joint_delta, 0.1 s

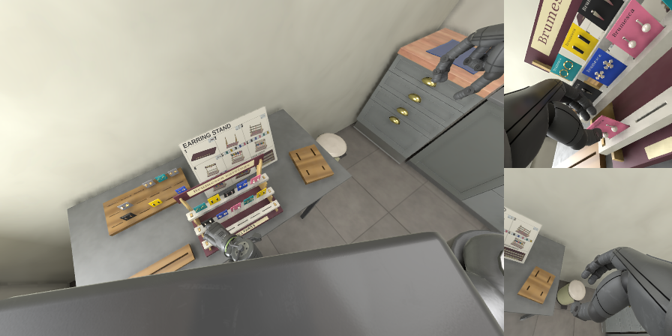R joints 75 105 -42 126 98 -81 26, 359 -401 1371, 0 0 -100, 100 0 0, 36, tips 13 15 104, 20 63 105, 5 63 105, -9 34 56, -18 32 50. L joints -28 -5 -37 101 -76 -81 75, 268 103 888, 6 39 -92, -80 -53 -28, 19, tips 13 -23 104, 20 -55 105, 6 -55 105, -8 -34 55, -18 -33 50. Torso joints 921. Base. Camera 118 -12 1575, 51 -7 -86, -14 -99 0

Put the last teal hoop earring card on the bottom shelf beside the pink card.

R500501499501500501500501t500499500i500501500m500500500r500500500l500500499 L486501492513458499517501t500500500i500500500m500500500r500500500l500500500 B500500500
